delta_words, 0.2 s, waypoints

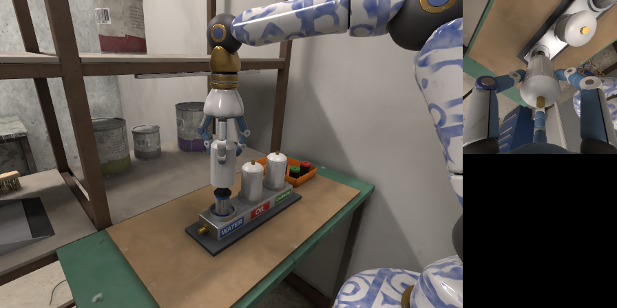R -14 221 538, 0 100 -1, 85 0 -53, 52, tips 0 -33 146, 30 18 146, -29 17 146. Base. Camera 460, 1 38 92, 100 -3 0

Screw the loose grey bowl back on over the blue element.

R right 1 down 28 tipaway 0 close 15t500531486i463474477m536479479
